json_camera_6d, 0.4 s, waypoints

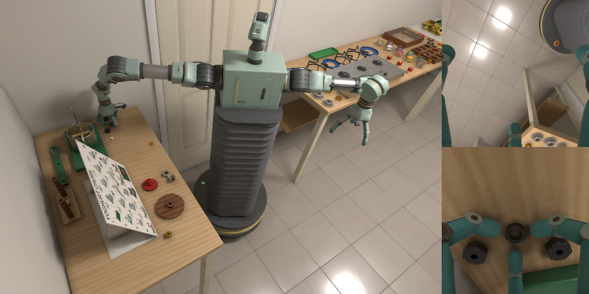R -616 -130 1565, -7 68 73, -26 70 -67, 38, tips 0 -27 133, 23 14 133, -24 14 132. L 579 -71 1249, -7 68 73, -100 -3 -7, 142, tips 0 82 147, 71 -41 147, -71 -41 147. Base. Camera 1113, 7 -68 -73
{"right": {"position": [-0.616, -0.130, 1.565], "rotation": [0.963, 0.237, -0.129, -0.261, 0.697, -0.668], "gripper": 0.038, "thumb": [0.000, -0.027, 0.133], "index": [0.023, 0.014, 0.133], "middle": [-0.024, 0.014, 0.132]}, "left": {"position": [0.579, -0.071, 1.249], "rotation": [0.029, 0.733, -0.680, -0.997, -0.029, -0.074], "gripper": 0.142, "thumb": [0.000, 0.082, 0.147], "index": [0.071, -0.041, 0.147], "middle": [-0.071, -0.041, 0.147]}, "base": [0.000, 0.000, 0.000]}

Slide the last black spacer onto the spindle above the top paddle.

{"right": {"position": [-0.616, -0.124, 1.570], "rotation": [0.963, 0.239, -0.127, -0.261, 0.697, -0.668], "gripper": 0.038, "thumb": [0.000, -0.027, 0.133], "index": [0.023, 0.014, 0.132], "middle": [-0.024, 0.014, 0.132]}, "left": {"position": [0.579, -0.071, 1.249], "rotation": [0.029, 0.733, -0.679, -0.997, -0.030, -0.075], "gripper": 0.142, "thumb": [0.000, 0.082, 0.147], "index": [0.071, -0.041, 0.147], "middle": [-0.071, -0.041, 0.147]}, "base": [0.000, 0.000, 0.000]}
